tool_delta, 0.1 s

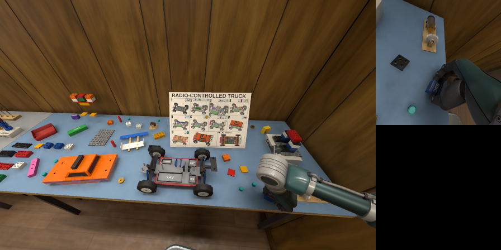R 332 547 180, -6 98 16, 88 13 -45, 25, tips 15 26 124, 24 67 125, 6 66 125, -10 40 63, -21 39 57. Base. Camera 1395, 0 67 74, 100 0 0

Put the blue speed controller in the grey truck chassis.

R502498486500500500485t501516496i499492498m499490497r500500498l501500498
